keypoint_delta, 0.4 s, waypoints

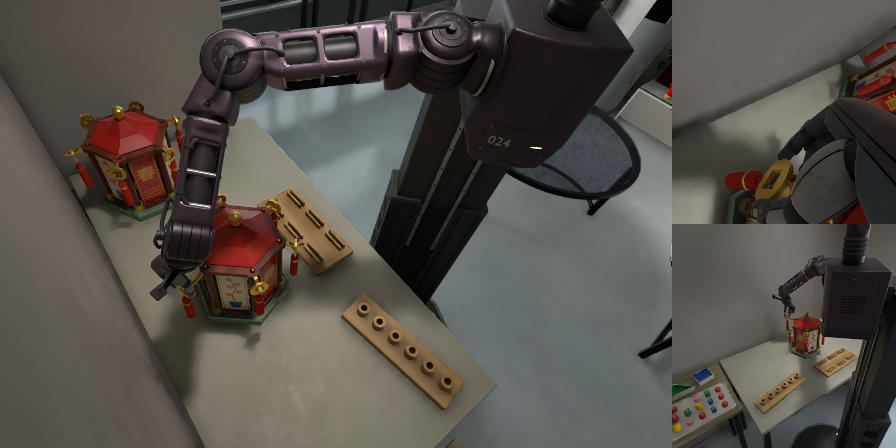R -209 692 358, 21 97 -11, -83 24 50, 22, tips 13 14 104, 12 61 105, 5 37 59, -8 34 52, -18 33 47. Base. Camera 910, 10 78 61, 99 -12 0

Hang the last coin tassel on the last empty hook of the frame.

R509506518487502501513495487t500504500i500496499m500500500r500500500l501500501 B500500500
